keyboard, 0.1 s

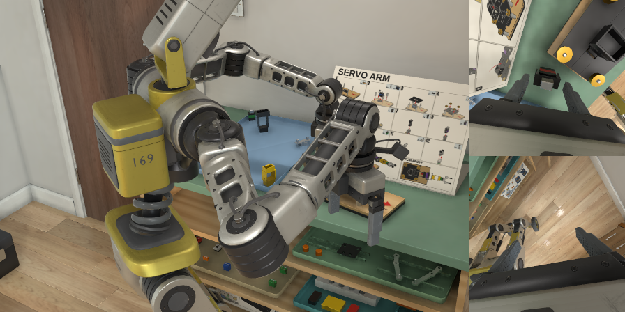R 182 627 912, 0 100 0, 44 0 -90, 110. L 217 805 1479, 0 100 0, -35 0 -94, 67. Base. Camera 876, -3 46 89, 100 6 0

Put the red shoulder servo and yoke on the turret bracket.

L> f5
